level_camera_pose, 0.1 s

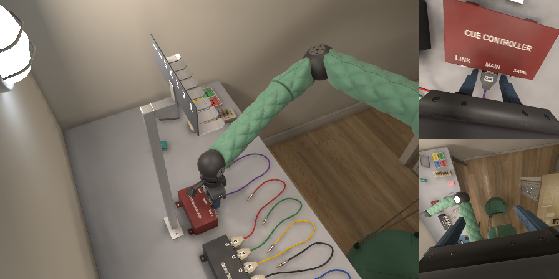R 529 333 1094, 0 100 0, 87 0 49, 110. L -17 1103 640, 1 100 0, -41 0 91, 47. Camera 1150, -2 77 64, 100 3 0
R632583524500600500587500549110 L496776410501600500459500591047

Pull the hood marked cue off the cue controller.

R633583524500600500587500549110 L495779410500600500459500591047
